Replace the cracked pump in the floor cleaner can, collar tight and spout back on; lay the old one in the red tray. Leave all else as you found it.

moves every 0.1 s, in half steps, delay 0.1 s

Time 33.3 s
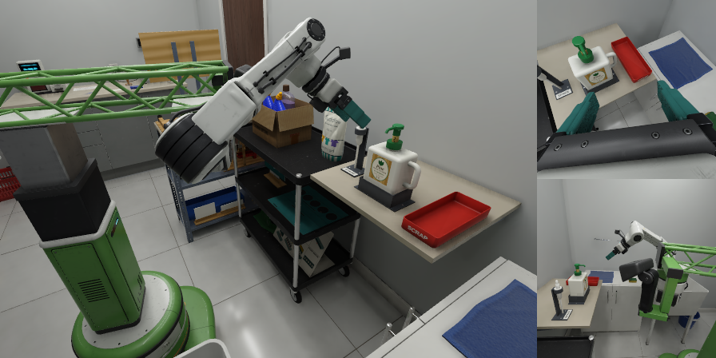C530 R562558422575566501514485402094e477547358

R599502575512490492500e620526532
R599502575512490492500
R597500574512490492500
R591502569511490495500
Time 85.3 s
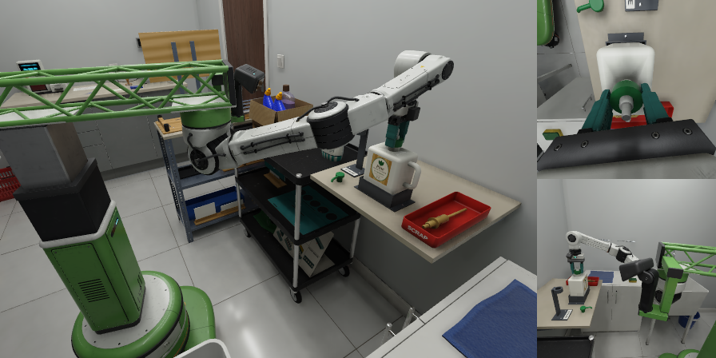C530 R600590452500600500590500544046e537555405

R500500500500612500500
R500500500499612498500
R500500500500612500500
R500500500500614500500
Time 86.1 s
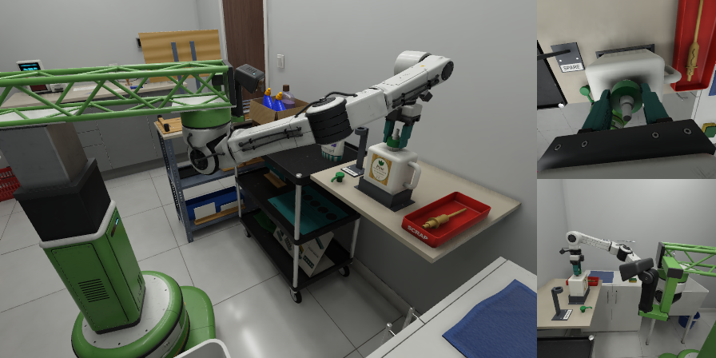C530 R600590452500600500536500407046e536553405

R500500500500612500500
R500500500500612500500
R500500500500614500500
R500500500500614500500
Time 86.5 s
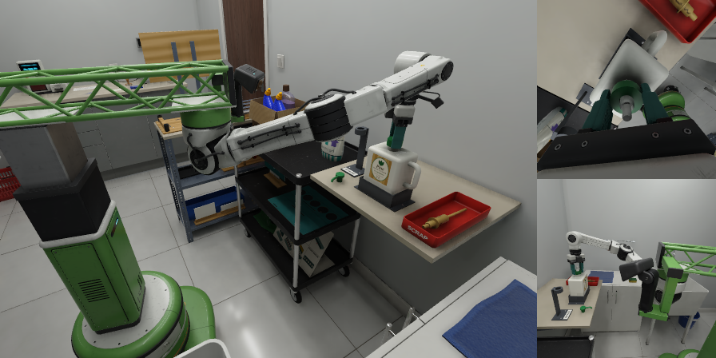C530 R600590452500600500446500416046e535551405

R500500500500612500500
R500500500500612500500
R500500500500612500500
R500500500500612500500
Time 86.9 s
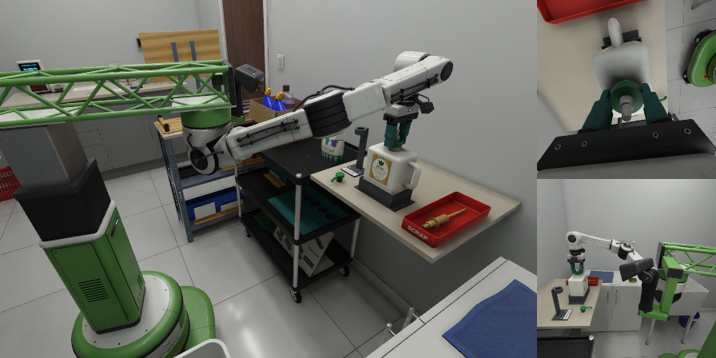C530 R600590451500600500404500473046e534548406

R500500500500612500500
R500500500500608500510e499496502
R500500500500586500507
R500500500500558500500
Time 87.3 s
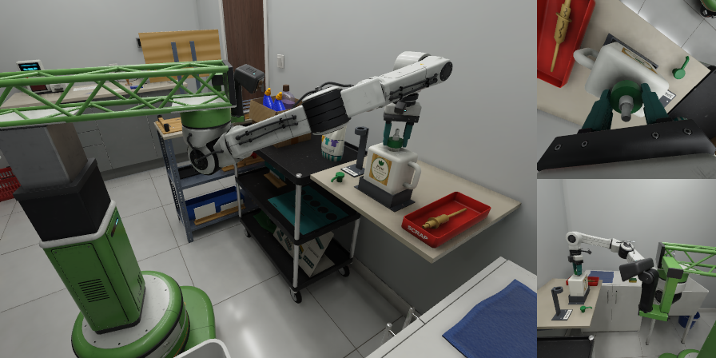C530 R600590451500600500411500546046e533547406

R500500500500528500500
R500500500500510500500
hold
hold
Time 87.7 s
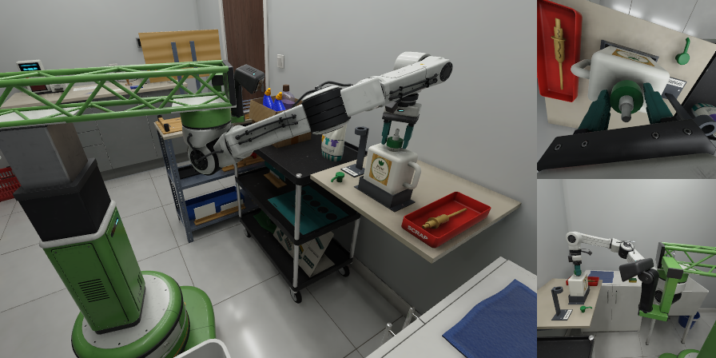C530 R600590452500600500418500558053e533547406

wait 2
R500498500500466500500
R500498500500432500500
R498500501500408500500
R498500501500396500500
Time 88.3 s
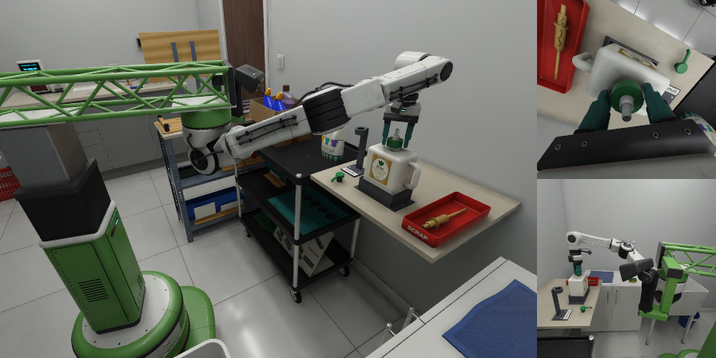C530 R601590452500600500404500528053e534548406

R500500500500390500500
R500500500500388500500
R500500500500388500500
R500498500500388500500
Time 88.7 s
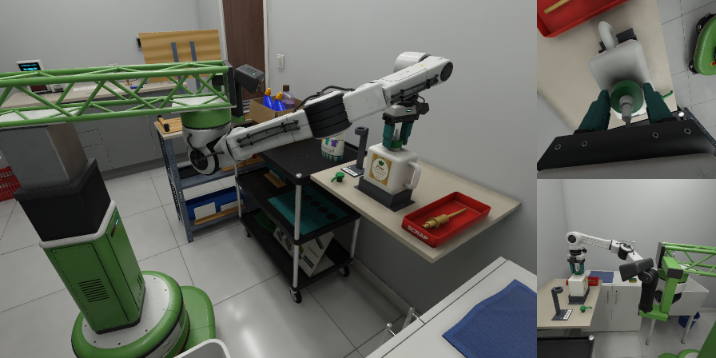C530 R600590452500600500414500450053e534550405

R500498500500388500500
R500498500500388500500
R500500500500388500500
R498500501500386500500
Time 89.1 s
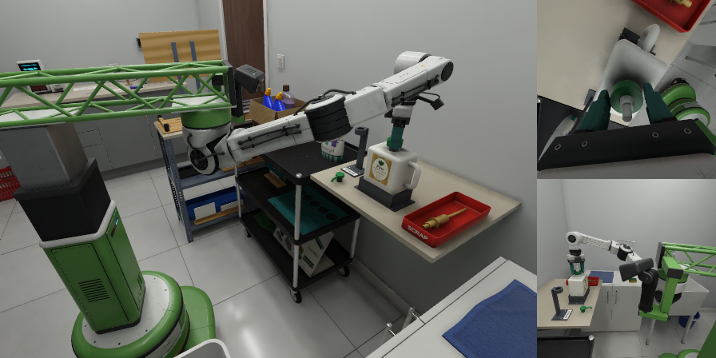C530 R601590452500600500489500401053e535552405

R498500501500386500500
R500500500500388500500
R500498500500388500500
R500498500500388500500
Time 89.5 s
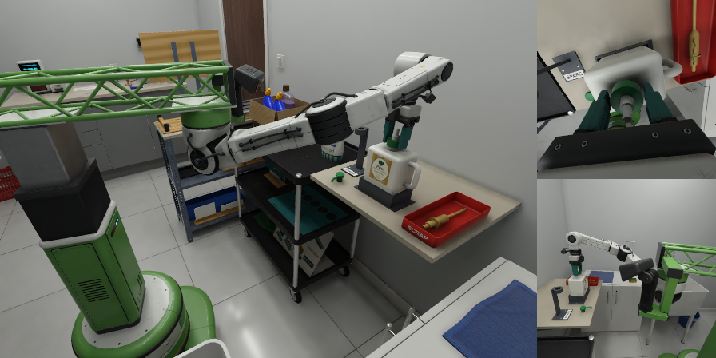C530 R600590452500600500566500425053e536554405

R500498500500388500500
R500500500500388500500
R500500500500388500500
R500500500500388500500
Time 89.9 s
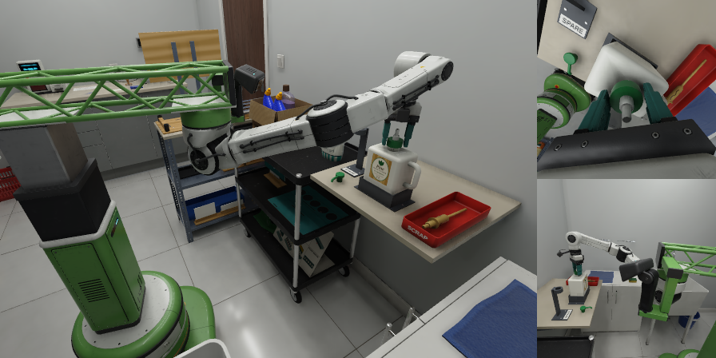C530 R601590452500600500599500488053e537555405

R498500501500388500500
R498500501500388500500
R499498498500388500500
R500498500500388500500
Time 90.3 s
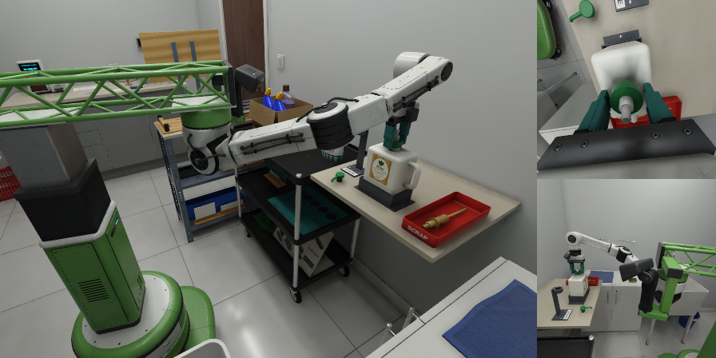C530 R600590452500600500576500565053e537557405

R500500500500388500500
R500500500500392500460
R500498500500414500460
R500498500500442500460
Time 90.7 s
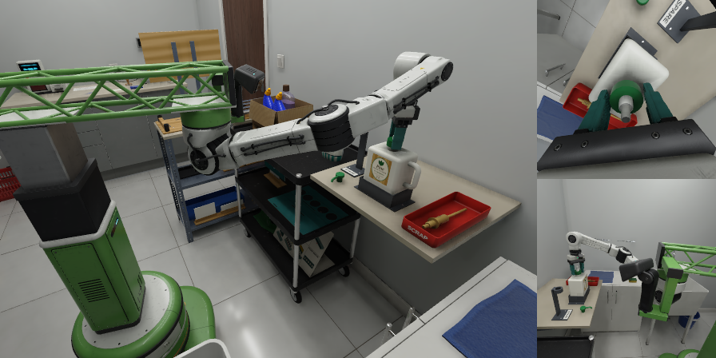C530 R600590452500600500506500600053e537558405

R500500500500472500460
R500500500500492500490
R500500500500498500490
R500500500500500500490
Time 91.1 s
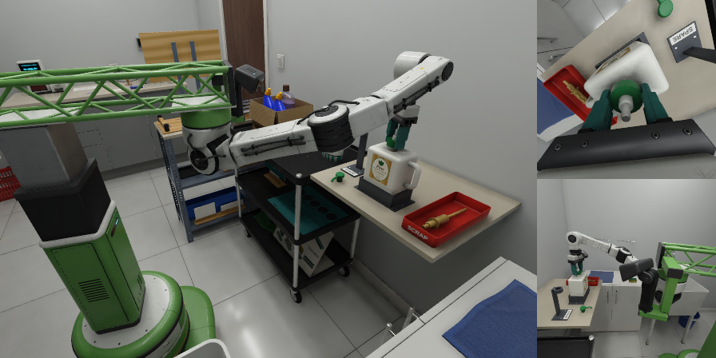C530 R601590452500600500488500599046e537558405

hold
hold
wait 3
R500500500500532500500
R500500500500566500500
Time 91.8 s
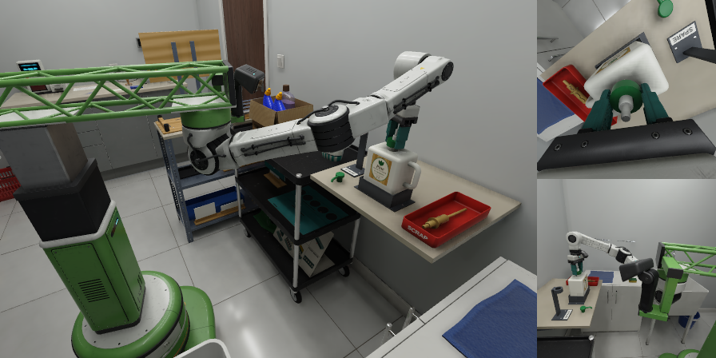C530 R601590452500600500496500600046e537558405

R500500500500592500500
R500500500500606500500
R500500500500610500500
R500500500500612500500
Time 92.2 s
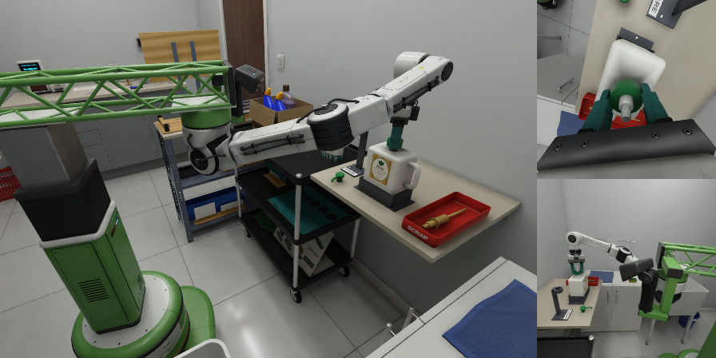C530 R600590451500600500564500577046e537556405

R500500500500612500500
R500500500500612500500
R500500500500612500500
R500500500500614500500
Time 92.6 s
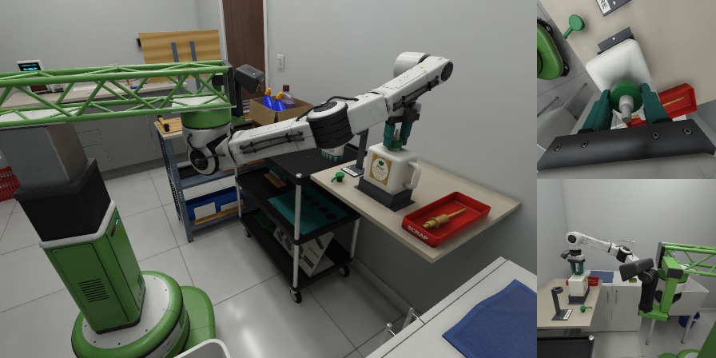C530 R600590451500600500600500504046e536555405

R500500500500614500500
R500500500500612500500
R500500500500612500500
R500500500500612500500
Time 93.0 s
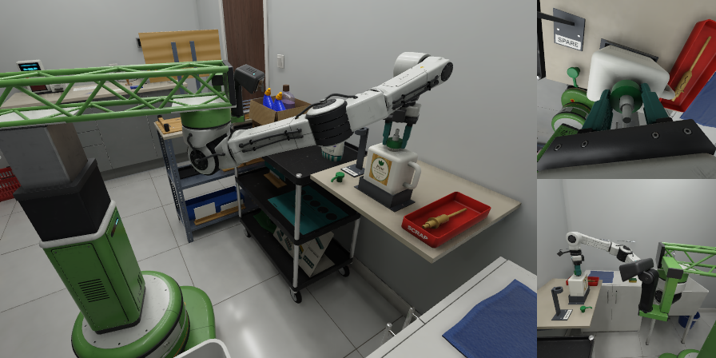C530 R600591451500600500563500422046e536554405

R500500500500612500500
R500500500500614500500
R500500500500614500500
R500500500500612500500
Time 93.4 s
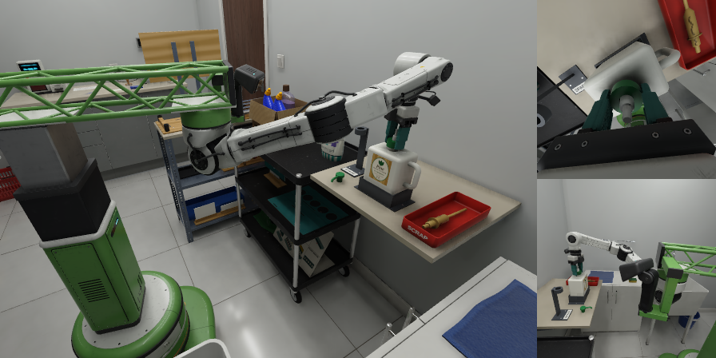C530 R600591452500600500494500400046e535552405

R500500500499612498500e499498498
R500500500499612498500
R500500500500612500500
R500500500500612500500
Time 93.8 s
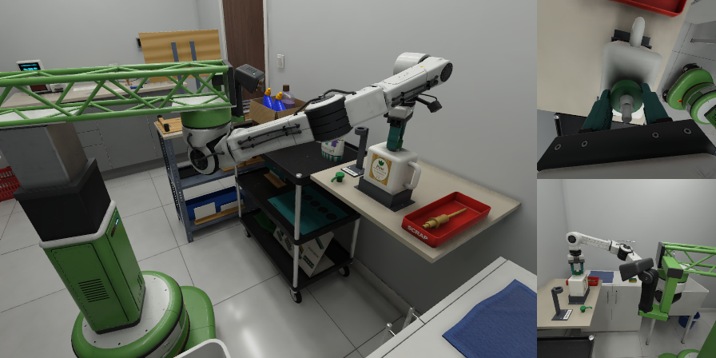C530 R600591452500600500417500445046e535551405

R500500500500612500500
R500500500500614500500
R500500500500614500500
R500500500500608500510
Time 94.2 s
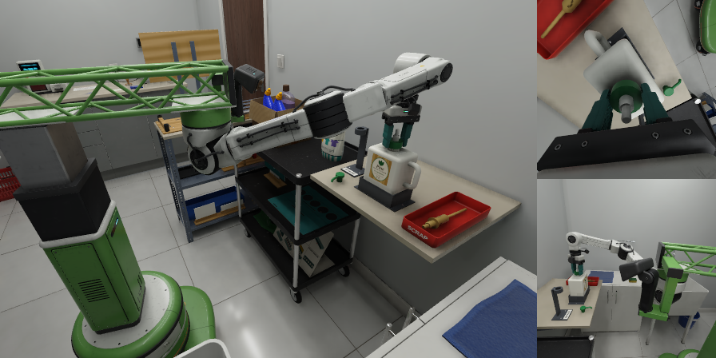C530 R600591452500600500401500515046e534549405

R500500500500584500507
R500500500500556500500
R500500500500530500500
hold
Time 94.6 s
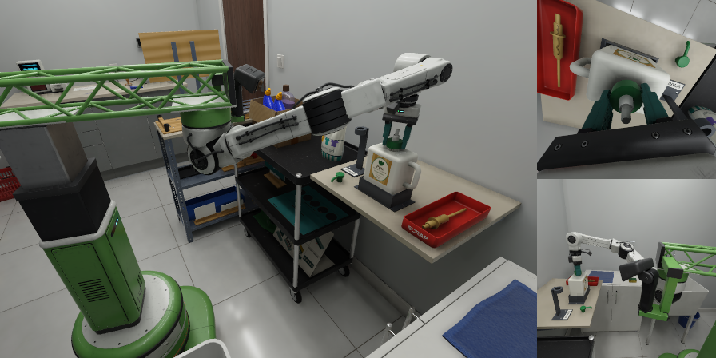C530 R601591452500600500418500557053e533548406

hold
hold
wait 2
R499500498500468500500
R499500498500432500500
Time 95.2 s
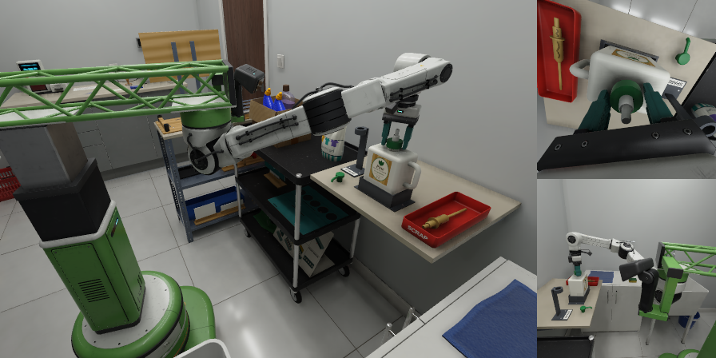C530 R601591452500600500417500555053e533548406

R500500500500408500500
R498500501500396500500
R498498501500390500500
R500498500499388498500
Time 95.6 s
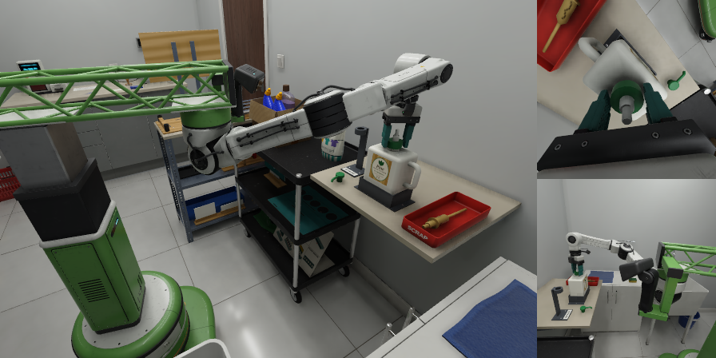C530 R600591451500600500402500479053e534550405

R500500500500386500500
R500500500500388500500
R500498500500388500500
R500498500500388500500
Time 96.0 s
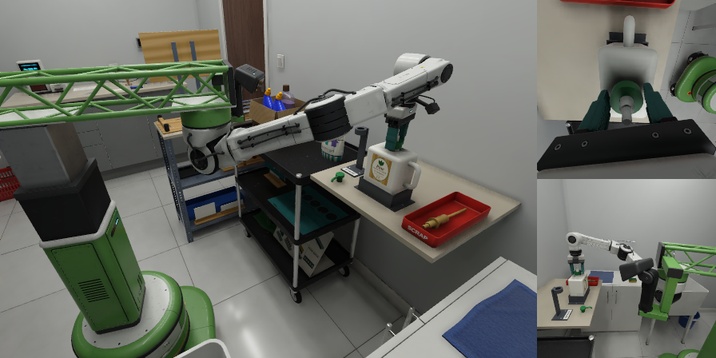C530 R601591452500600500441500419053e535552405

R500500500500388500500
R498500501500388500500
R498500499500388500500
R500498500500388500500
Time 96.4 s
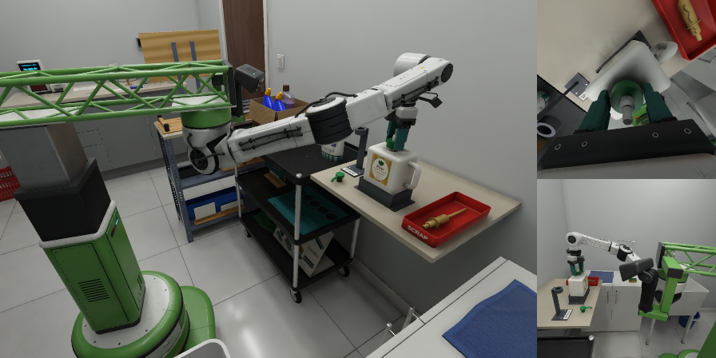C530 R600591452500600500520500402053e536554405

R500498500500388500500
R500500500500386500500
R500500500500386500500
R500500500500388500500
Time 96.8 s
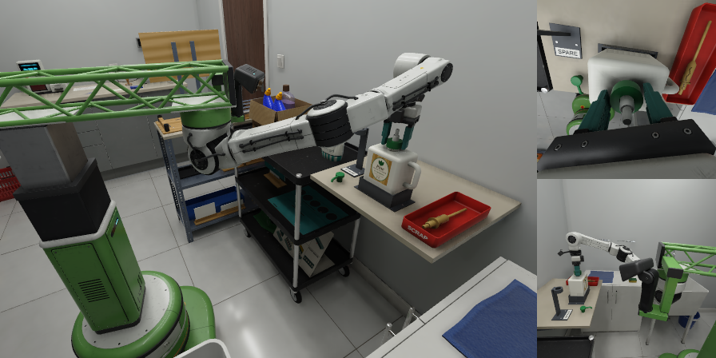C530 R600591452500600500586500449053e536555405

R500498500500388500500
R500498500500388500500
R498500501500388500500
R498500501500388500500
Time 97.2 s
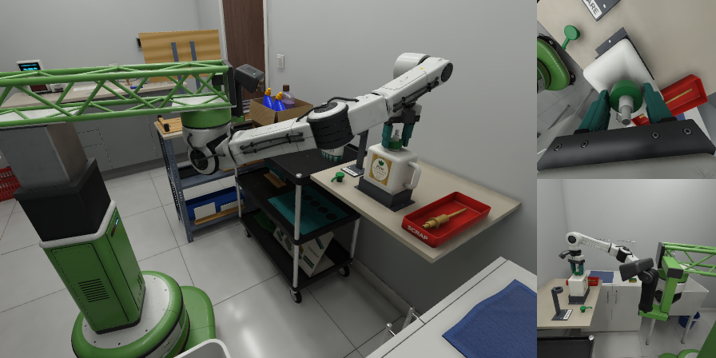C530 R601591452500600500596500529053e537556405

R500500500500388500500
R500500500500388500500
R500500500500388500500
R500498500500392500460
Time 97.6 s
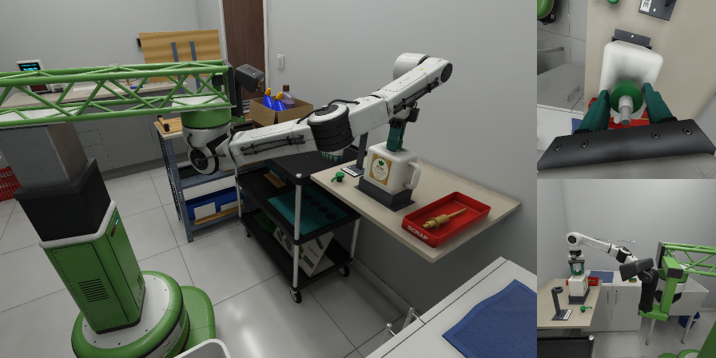C530 R600591452500600500533500594053e537558405

R500498500500414500460
R500498500500442500460
R500500500498472501460
R500500500500492500490
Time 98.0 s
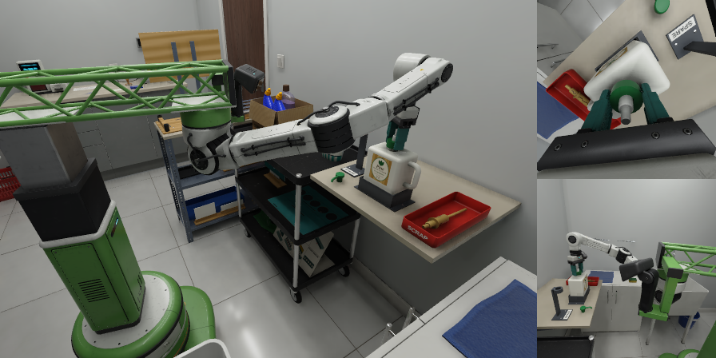C530 R601591452500600500489500599046e537558405

R500500500500500500490
R500500500500500500490
R500500500500500500500
hold
hold
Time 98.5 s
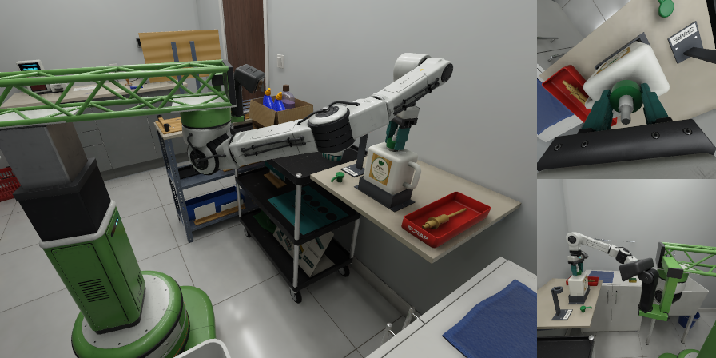C530 R601591452500600500487500599046e537558405

hold
R500500500500530500500
R500500500500564500500
R500500500500588500500
R500500500500600500500
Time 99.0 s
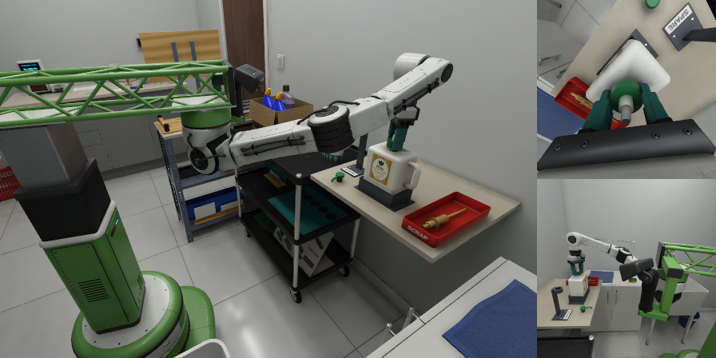C530 R601591452500600500527500596046e537558405

R500500500500606500500
R500500500500606500500
R500500500500606500500
R500500500500608500500
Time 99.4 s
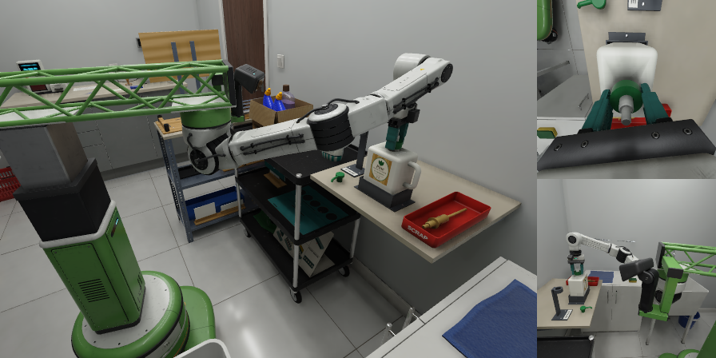C530 R600591451500600500587500549046e537556405

R500500500500608500500
R500500500500608500500
R500500500500608500500
R500500500500606500500
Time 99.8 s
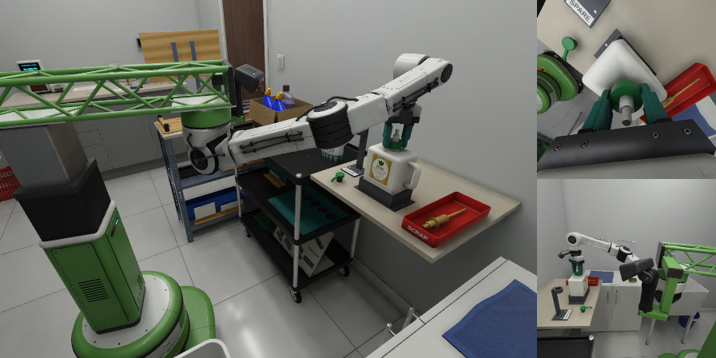C530 R600591451500600500596500472046e536555405

R500500500500606500500
R500500500500608500500
R500500500500608500500
R500500500500608500500
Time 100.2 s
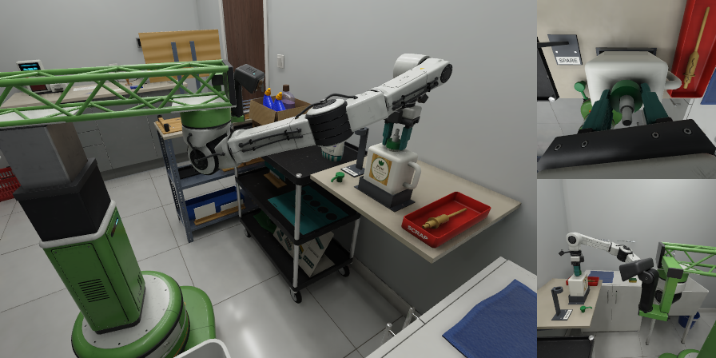C530 R600592452500600500548500412046e536554405

R500500500500606500500e500500500
R500500500500606500500
R500500500500608500500
R500500500500608500500
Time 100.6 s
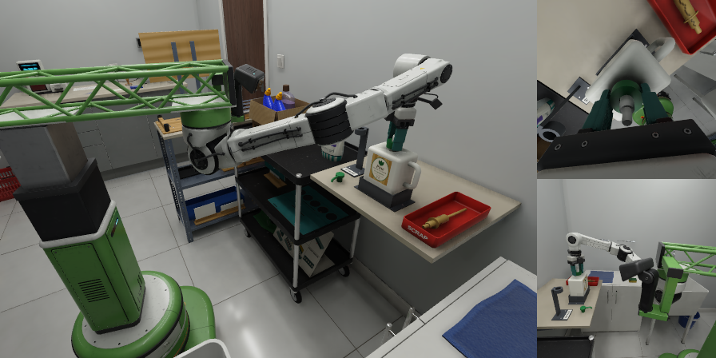C530 R600592452500600500471500404046e535553405

R500500500500608500500
R500500500500606500500
R500500500500606500500
R500500500500608500500
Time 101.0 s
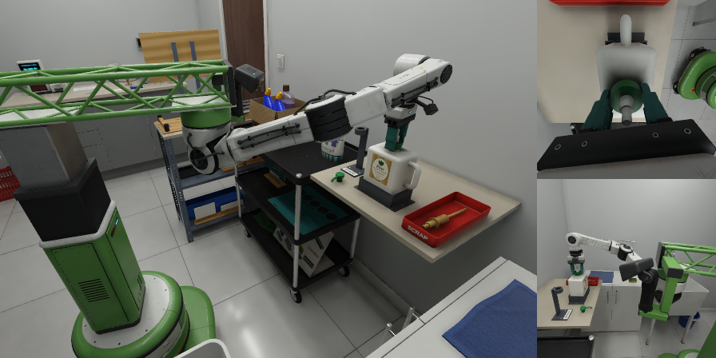C530 R600592452500600500407500462046e535551405

R500500500500608500500
R500500500500608500500
R500500500500606500500
R500498500500602500500
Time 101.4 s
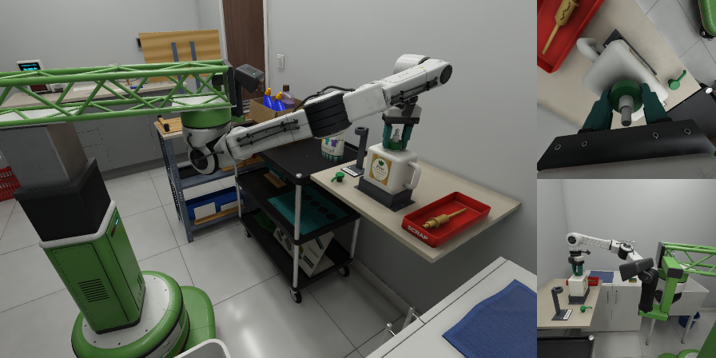C530 R600592452500600500405500530046e534549405

R500498500500582500500
R499498498500558500490
R500500500500530500490
R499500498500512500490
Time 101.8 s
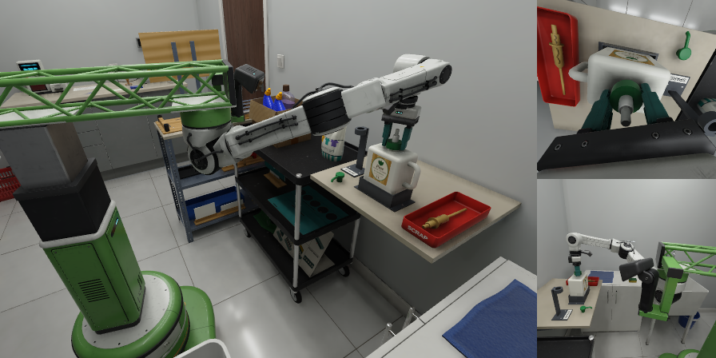C530 R600592452500600500426500567046e533547405

hold
hold
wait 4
R500500500500510500500
R500500500500518500500
